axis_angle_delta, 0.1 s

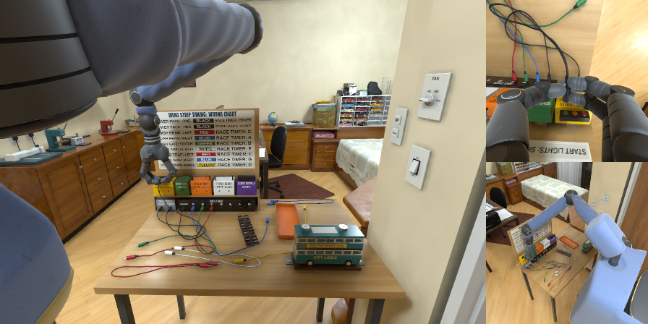R 771 -108 182, 6 -1 -100, 8 100 -1, 3, tips 0 -14 159, 15 10 160, -15 13 161. Base. Camera -121 -425 556, 95 -4 -31, -5 -100 -2

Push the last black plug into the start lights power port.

position: 0.7 3.0 -4.0; rotation: 0.00 -0.12 0.99 3.5; gripper: 0.0; thumb: 0.0 1.2 -0.8; index: 0.0 -0.9 -0.5; middle: 0.0 -1.1 -0.6
